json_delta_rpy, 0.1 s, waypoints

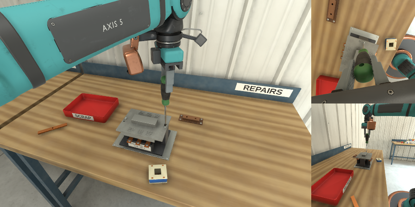R 566 -172 267, 0 0 -100, -84 -54 0, 31. Base. Camera 146 -290 515, 76 28 -59, 34 -94 -2

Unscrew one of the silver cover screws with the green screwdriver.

{"arm": {"position": {"x": 0.1, "y": -0.1, "z": -1.3}, "rotation": {"roll": 0.1, "pitch": 0.3, "yaw": 0.0}, "grip": 0.21}, "base": {"forward": 0.3, "left": -0.6, "turn_left": 0.0}}
